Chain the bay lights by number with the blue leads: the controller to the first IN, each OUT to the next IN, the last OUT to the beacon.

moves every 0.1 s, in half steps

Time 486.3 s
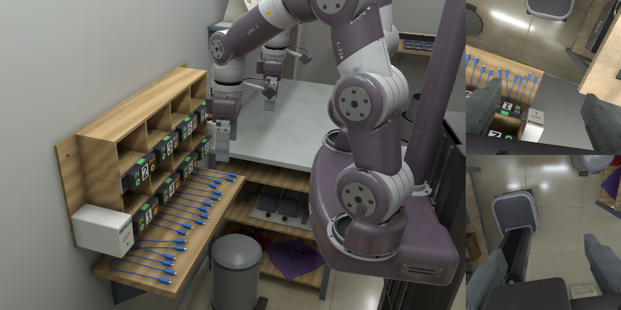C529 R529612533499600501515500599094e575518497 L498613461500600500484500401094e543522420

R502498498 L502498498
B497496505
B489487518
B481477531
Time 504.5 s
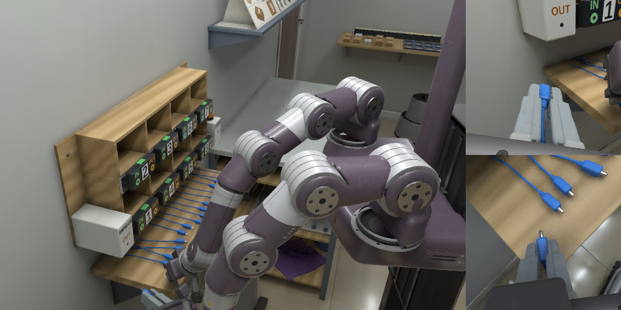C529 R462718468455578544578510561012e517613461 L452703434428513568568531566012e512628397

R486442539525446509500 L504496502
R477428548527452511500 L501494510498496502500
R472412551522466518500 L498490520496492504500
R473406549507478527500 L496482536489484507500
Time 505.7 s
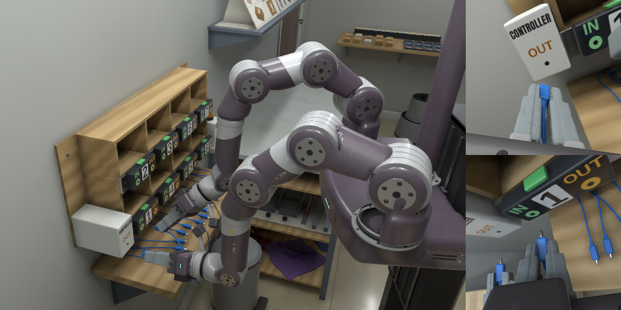C529 R453688481426564480528556578012e512583495 L449691458405512530531558575012e516616436

R503498492474488497500 L500486522493486505500
R501498494488494499500 L499492510
Re487502509
R500498498 L502498496500500500500
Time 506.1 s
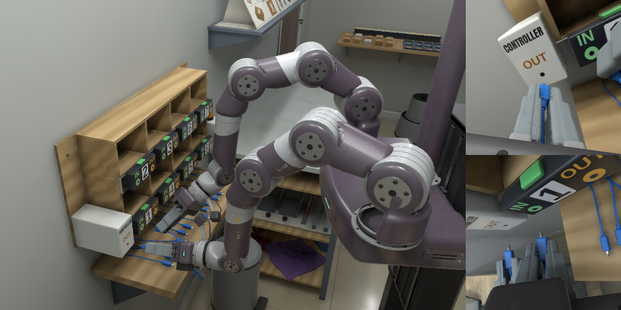C529 R453688480429563468525564573012e511584499 L449689462403511523525561575012e518615441

hold
hold
R502496500
L502498498
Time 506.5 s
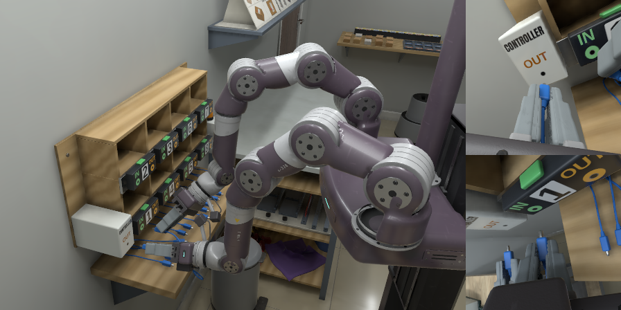C529 R453688480429563468525564573012e510584499 L449689462403511523525561575012e518615441

L502498496
hold
hold
hold
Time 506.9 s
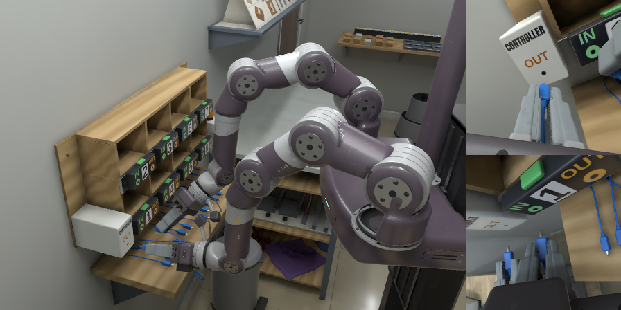C529 R453688480429563468525564573012e510584499 L449689461403511523525561575012e518615441

R490498501 L488498503
R477500504 L475498505
R471500505 L469500507
R473500505 L469498509
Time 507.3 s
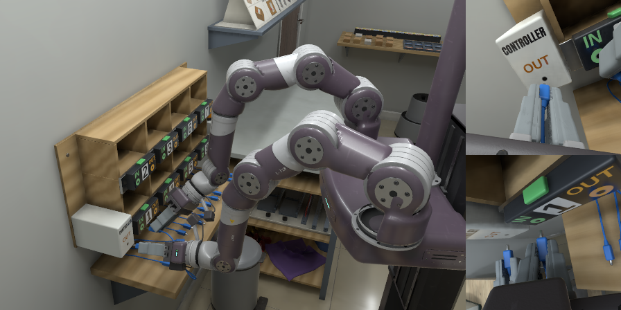C529 R448688481429563468524564573012e510585500 L443689463403511523525561575012e517616440

R475498505 L475498507
R481498506 L481496506
R483498506 L483498504
R481498506 L481496506
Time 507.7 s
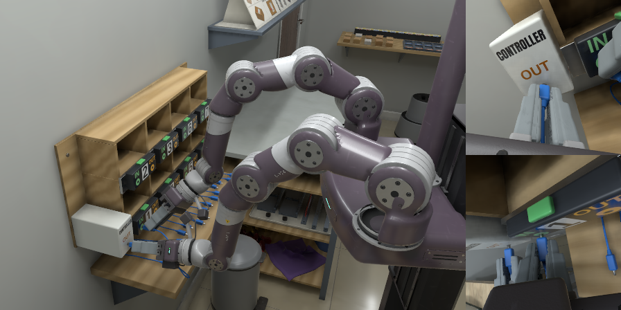C529 R445688482430563468524564573012e509586501 L439689464403511523525561575012e516618440

R475498507 L477496508
R471500509500502502500 L475496507
R477500508 L477496508
L481496506
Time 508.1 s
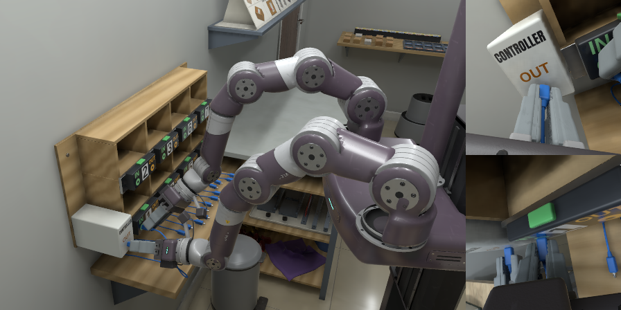C529 R444688482430564467524564573012e508588502 L438689464403512523525561575012e516619440

hold
hold
R473498509 L477498506
R469500509 L473498507
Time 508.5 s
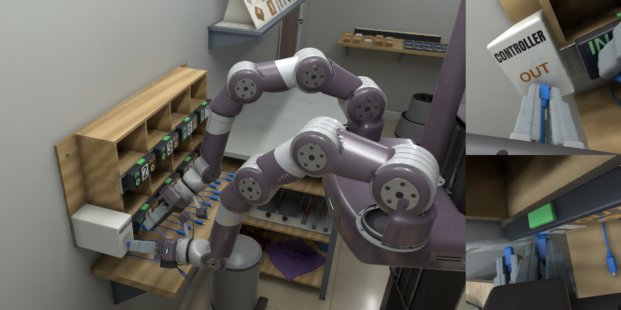C529 R444688482430564467524564573012e508588502 L438689464403511524525561575012e515619440

R467500511 L471498509
R469498511500504504500 L473498507
R483498504 L486498502
R498498500 L500498498
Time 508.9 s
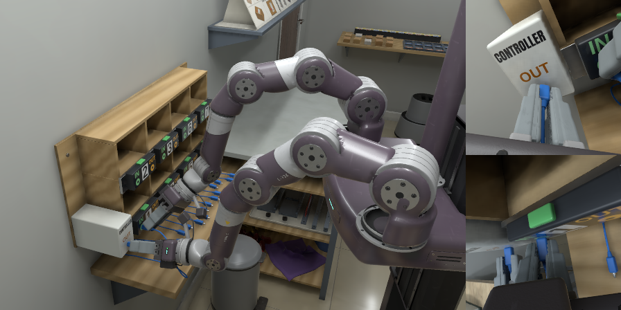C529 R444688482430563467524564573012e508588503 L438689464404511524526561575012e515619440

R502498498 L504498496
R502498500
hold
hold
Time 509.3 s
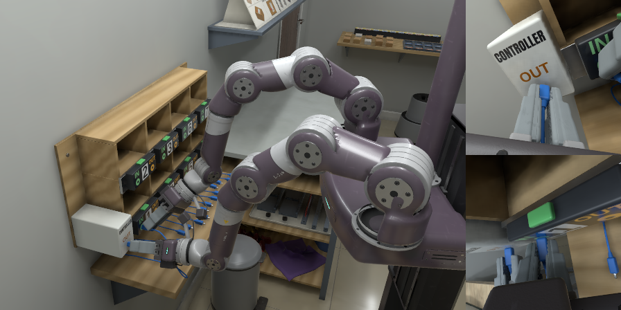C529 R444688482429563467524565573012e508587502 L438689464403511524525561575012e515618440

R500498500500502500514 L502498498500500500518
R502498500
hold
hold
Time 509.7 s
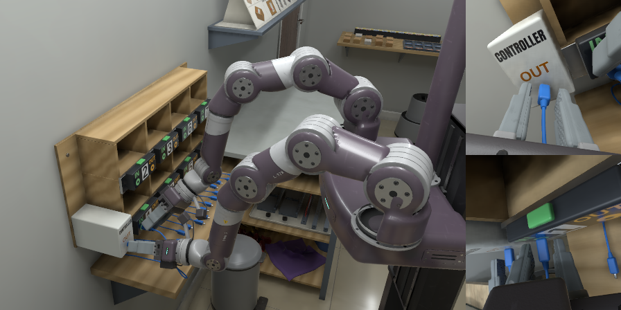C529 R444688482429563468524565572026e509587502 L438690464403511524525561575030e516618440

R506494501 L512496497
R512488503 L529494493
R525480511504500502508 L556490488498502502500
R540470518512498503500 L588486481496506504500
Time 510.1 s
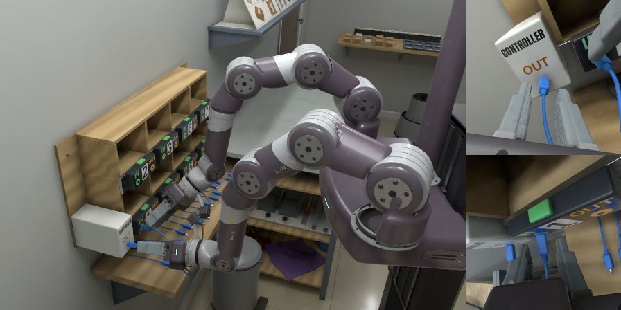C529 R447685484428563469524563574034e509584502 L446688462404511525526562574030e517615440

R548476523521496506500 L611484476491514507500
R547496527531492507500 L622488473487522509500
R541532527539488508500 L620496487485528512500
R533570526543488509500 L615506516482532514500
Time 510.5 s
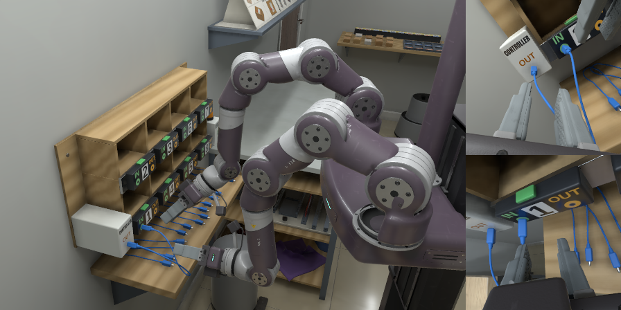C529 R456688490426565480515545588034e512581502 L472687459408508539533571562030e521613438

R530594523544488503500 L598514543480534514500
R531600526543486493500e486574484 L572518560481534512500
R532588522537488476500 L545512553485528510500
R529566513527490457500 L523506529491520507500
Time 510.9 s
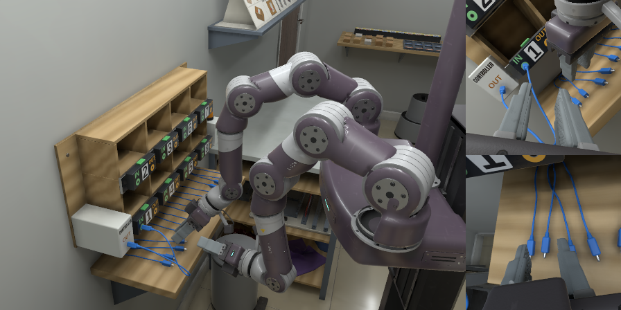C529 R462708495435576493509517598034e509596500 L485690470418508556538581545030e526617441

R522538502516494443500 L509500507495512506500
R519520492509496437500
R510504485504498444500e479484490
R505498490504502460500 L500498500500502500500
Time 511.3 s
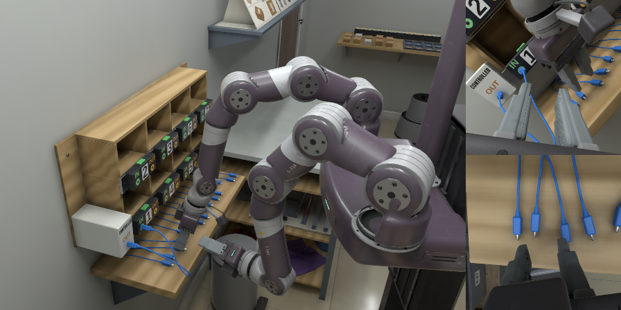C529 R465712493471596497511507599034e506592498 L485690470420507559539582542030e525618440

R504498496505502472500
R505500488500500478500
R506500483498500480500
R504498484500500480500
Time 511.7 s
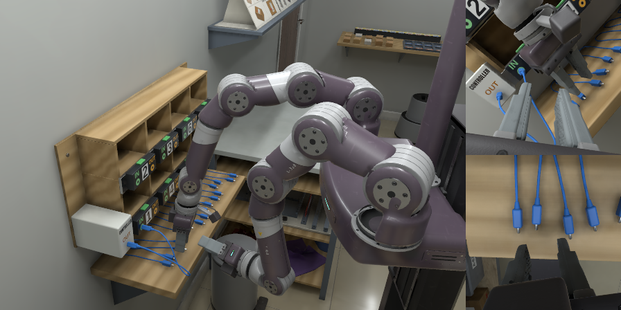C529 R466713491487599498512504599034e505593496 L485690470420507560539582542030e525618439

R501496488502500480500
R501498488502500480500
R503498490501500486500
R502498496501500494500
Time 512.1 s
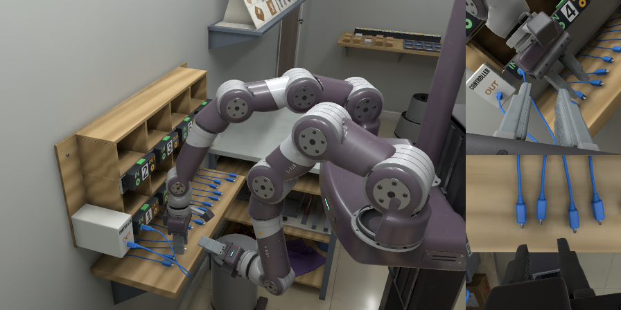C529 R466713489500600499513501599034e504597494 L485690470420507560539582542030e525618439

hold
hold
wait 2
R502498498
R500500496
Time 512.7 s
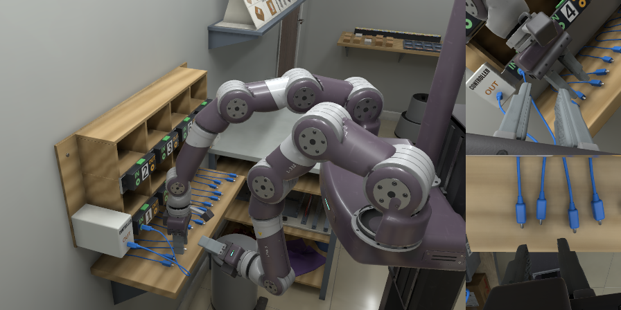C529 R466713489500600499513501599034e504597494 L485690470420507560539582542030e525618439

hold
hold
R494520501500512500486
R486544502500526500500
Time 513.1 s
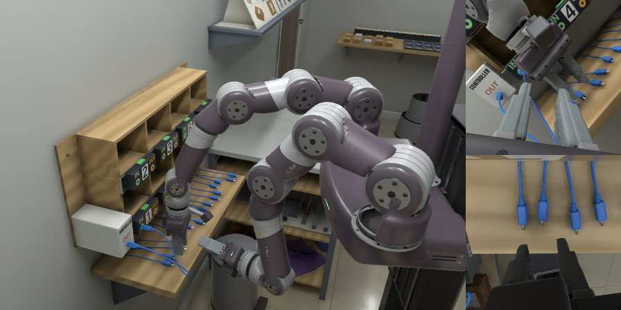C529 R465714489500600499516501599021e504599494 L485690470420507560539582542030e525618439

R483556504502532498500 L502498500
R481550504502530500500
R488534501500520502500
R496516500500508502500
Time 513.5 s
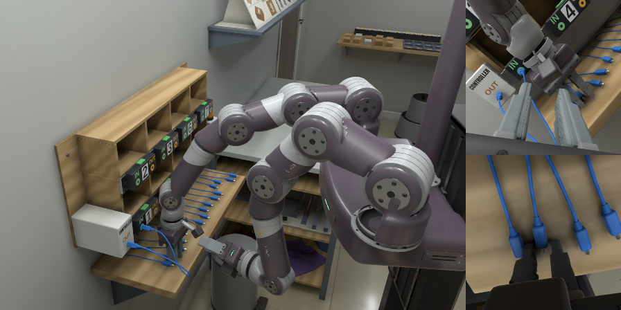C529 R461725490501600500535500594020e505613494 L485690470420508560539582542030e525617439

R500504500
hold
hold
R502500500500500500480
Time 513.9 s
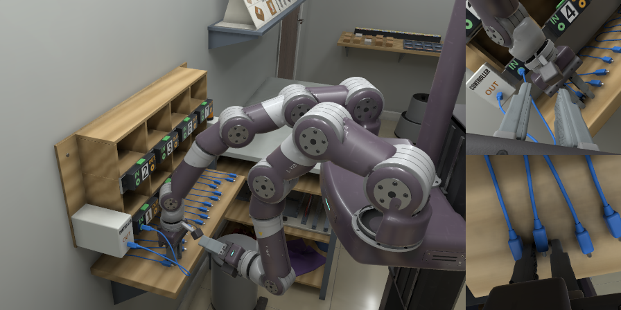C529 R461725490500600500535500594020e505614494 L485690470420507560539582542030e525618439

hold
hold
hold
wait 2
R502484500
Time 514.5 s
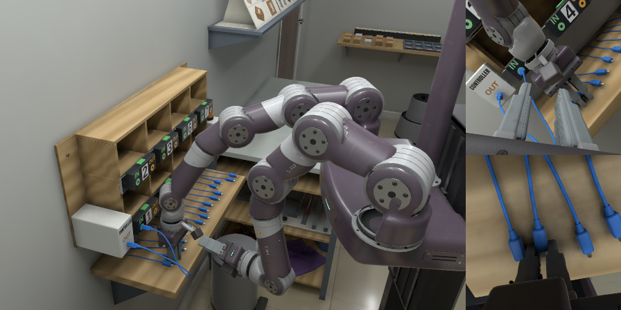C529 R461725490500600500535500594012e505614494 L485690470420507560539582542030e525618439

R504468502
R511458509500494500500
R524460519500486500500
R541472535500474498500
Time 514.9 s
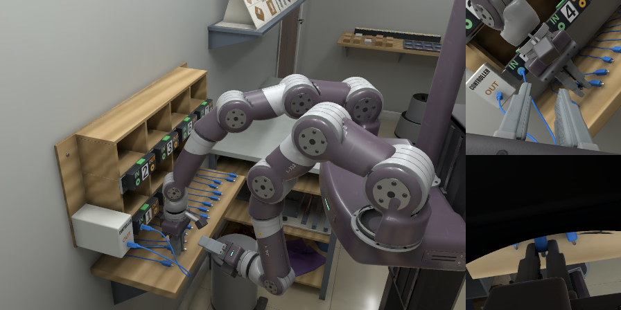C529 R464717493499600500529500596012e504604496 L485690470420507560539582542030e525618439

R555490550500464498500
R562504559500458500500
R560510559500460500500
R548512543500470498500
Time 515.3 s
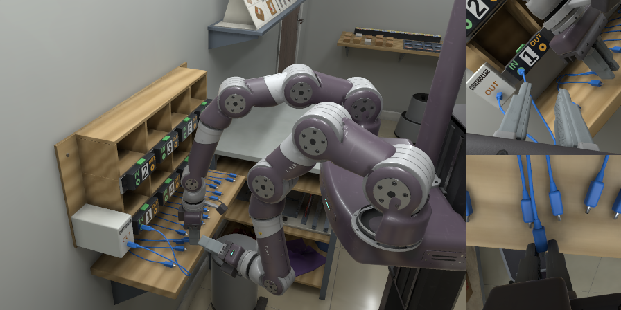C529 R476719505500600499500501600012e504598504 L485690470420507560539582542030e525618439

R531510527500480498500
R517506512502490500500
hold
hold
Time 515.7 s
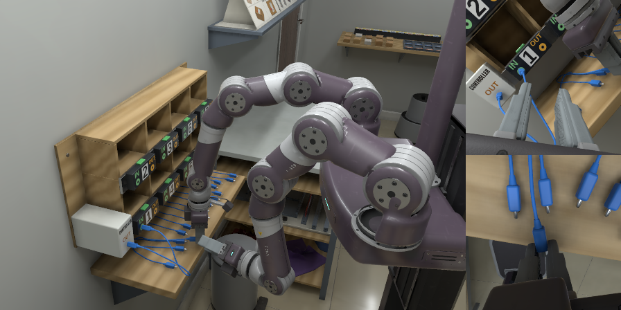C529 R478720507500600500494500600012e505598506 L485690470420507560539582542030e525618439

R500498498500500500500
hold
R502498500
hold
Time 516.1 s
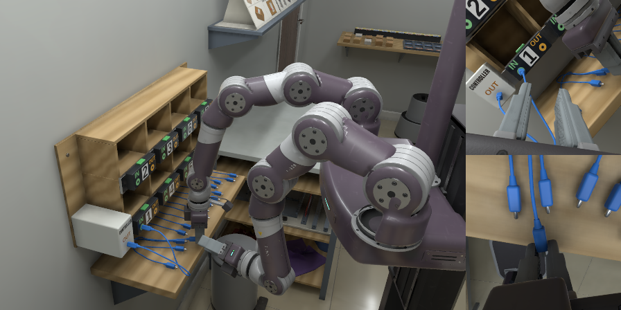C529 R478720508500600500494500600012e505598506 L485690470420507560539582542030e525618439

hold
R504512500
R504524500
R504524500
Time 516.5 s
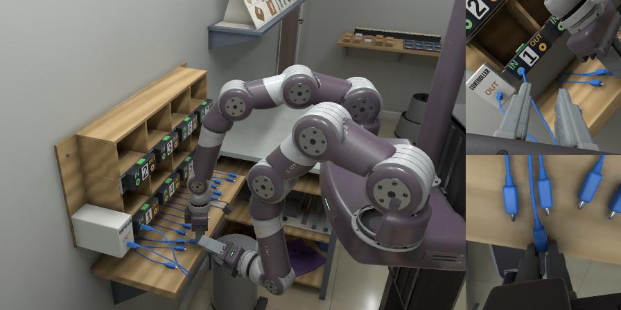C529 R479724508500600500494500600012e505601507 L485690470420507560539582542030e525618439

R504514500500500500510
R502504500500500500508
hold
hold
hold
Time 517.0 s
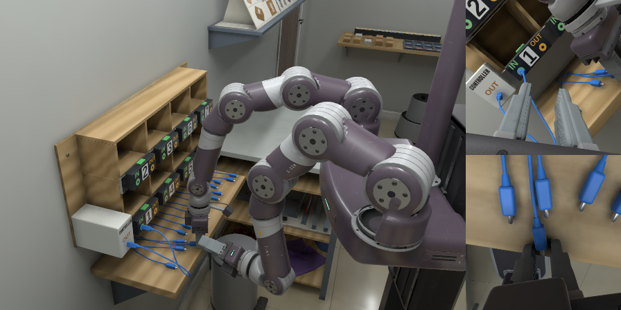C529 R479725508500600500494500600020e505603507 L485690470420507560539582542030e525618439

R502490498
R500478498
R493462493500504500500
R484452484500510500514
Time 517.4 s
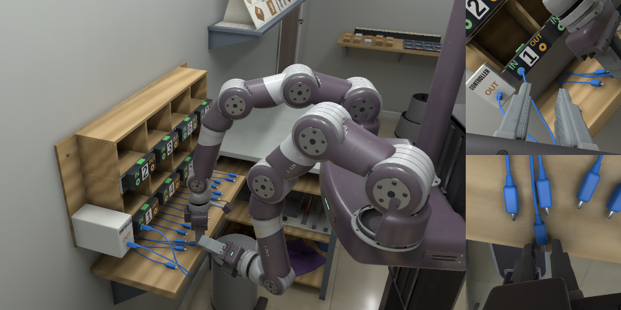C529 R478721507500600500495500600020e505599506 L485690470420507560539582542030e525618439

R471458473500518500500
R462472464500522500500
R465486468500520500500
R478494480500514500500
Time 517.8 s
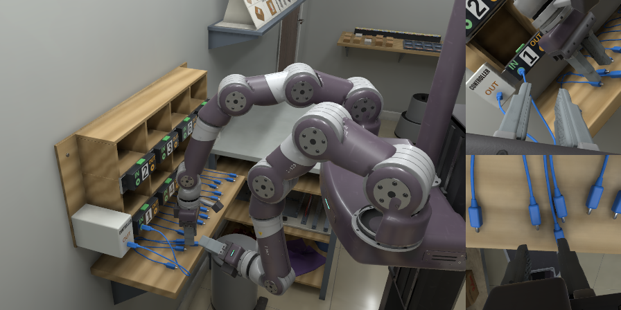C529 R471715501500600500509500600034e504596502 L485690470420507560539582542030e525618439

R491498491
hold
R502498498
R502498498
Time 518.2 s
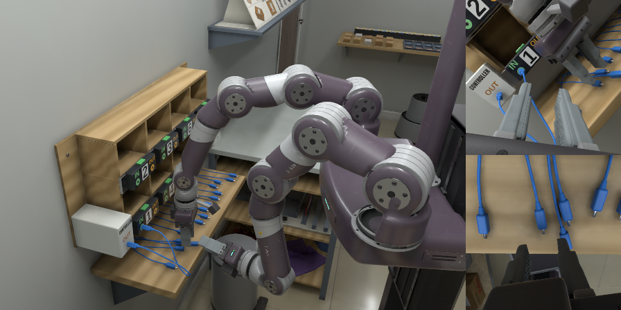C529 R470715500500600500512500599034e504597501 L485690470420507560539582542030e525618439

R500502498500500500485
R498518500
R496534502500502502500
R496542502
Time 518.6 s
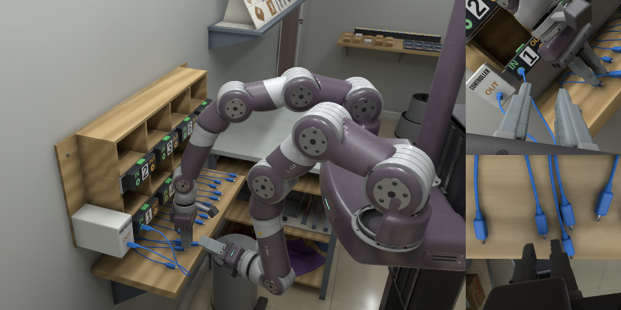C529 R469719500500600500512500599019e504601501 L485690470420507560539582542030e525618439

R494542501
R496530502
R498514500
hold
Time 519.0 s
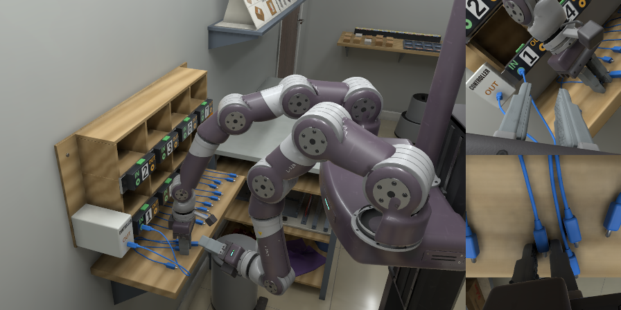C529 R467725500500600500512500599019e504609501 L485690470420507560539582542030e525617439

R502500498
hold
R502500500502500500481
hold
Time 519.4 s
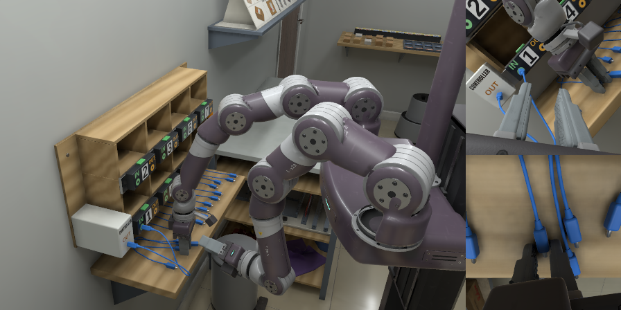C529 R467725500499600500512500599018e504609501 L485690470420507560539582542030e525618439

R502500498500500500500
hold
hold
hold
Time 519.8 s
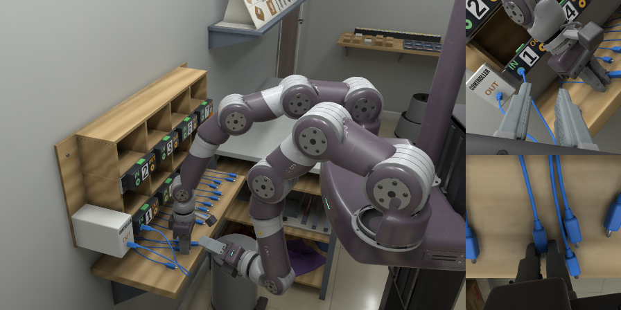C529 R467725500499600500512500599012e504609501 L485690470420507560539582542030e525618439

R504484500
R504466500
R503456506500498504500
R506460515501496510500
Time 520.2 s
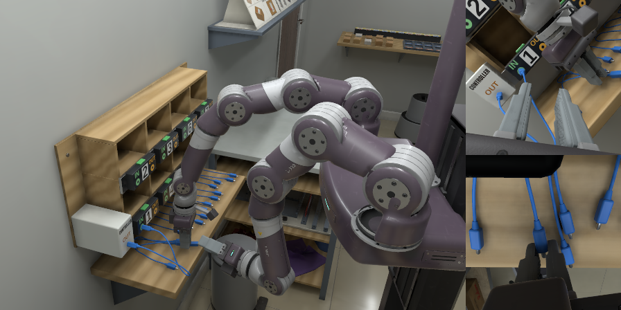C529 R468719502497600500511500599012e504602502 L485690470420507560539582542030e525618439

R511476529502492522500
R516490540503488530500
R517496546504486535500
R517496544506488535500
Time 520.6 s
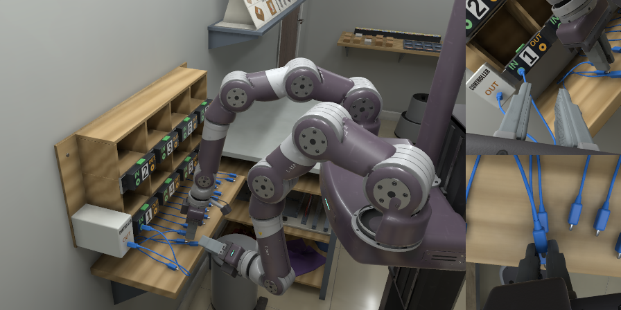C529 R471717510475597501503499600012e506595507 L485690470420507560539582542030e525618439

R510500535504490535500
R504506523502494534500e499520526 Le498500500
R501518508499496526500
R500526500498498518500
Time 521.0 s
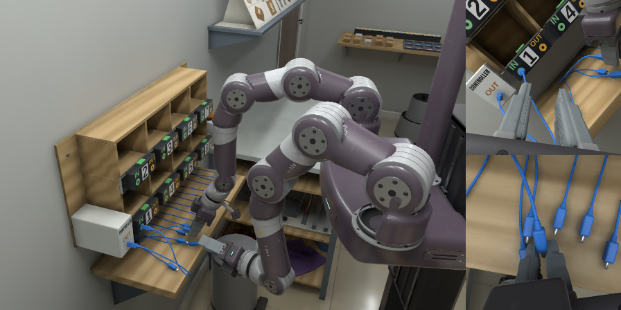C529 R471720514455589500498499600012e506598513 L485690470420507560539582542030e525617439

R498524496497500510500
R500514498
R502506498
hold
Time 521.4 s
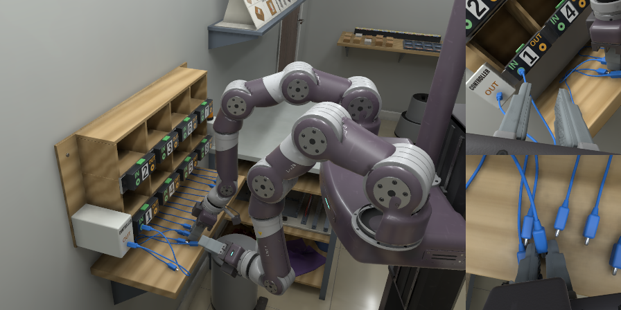C529 R471723514453588499499500600012e507603514 L485690470420507560539582542030e525618439

hold
hold
R501498492500504500500
R498498484500508500500
R493498471500514498500
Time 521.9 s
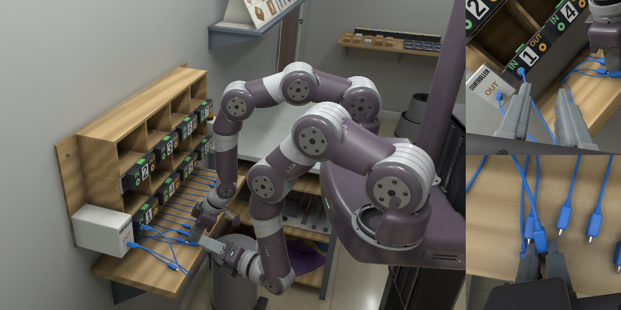C529 R471723513453588501502500600012e506603511 L485690470420507560539582542030e525618439

R490498459500520498500
R487496450500524498500
R487496450502524500500
R489498451502524500500
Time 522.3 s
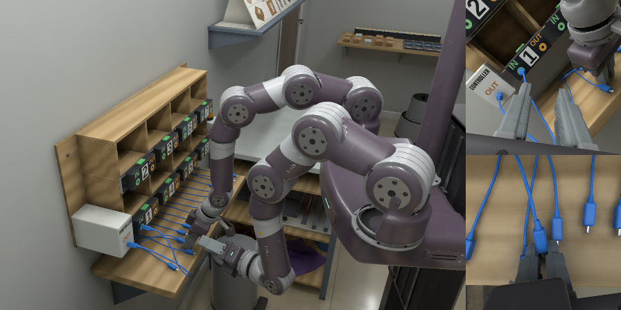C529 R468723503455589508518500598012e506603499 L485690470420507560539582542030e525618439

R489498455500522502500
R491498467500516502500
R496498479500510502500
R501492492496504502500
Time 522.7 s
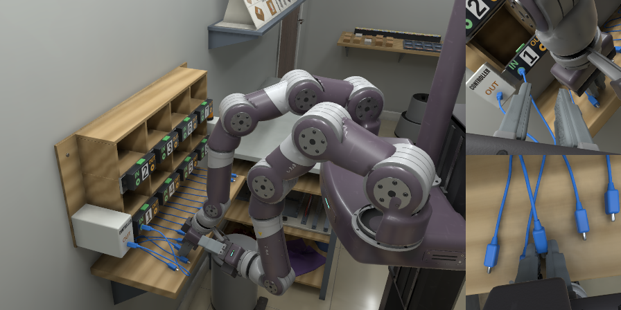C529 R466723496455588514530500595012e506604490 L485690470420507560539582542030e525618439

R504486502492500499500
R505486509485498494500
R505490509477496487500
R501498508480496478500
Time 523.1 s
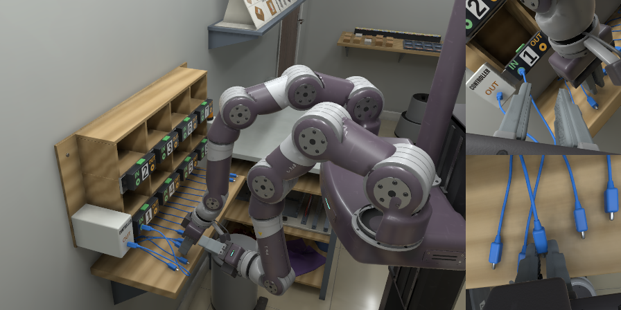C529 R466721497459591504529509595012e506600496 L485690470420507560539582542030e525618439

R501504510489498471500
R499506512495500467500
R499506512500500466500
R501504508502500466500
